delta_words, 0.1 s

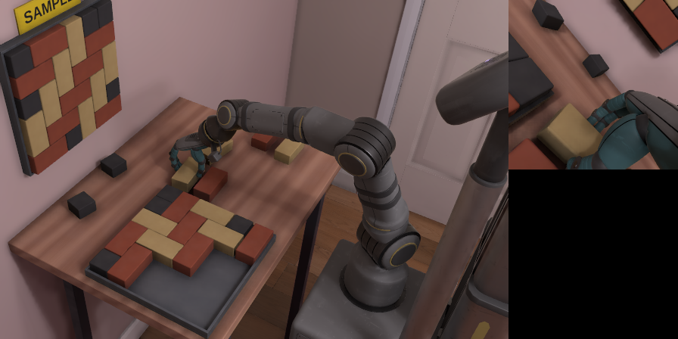R -91 910 1032, -1 100 0, -92 -1 39, 42, tips 13 10 104, 18 65 105, 4 65 106. Base. Camera 940, 5 66 75, 100 -7 0

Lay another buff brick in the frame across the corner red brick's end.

R right 1 close 18t501524495i499488497m500494498 B500500500
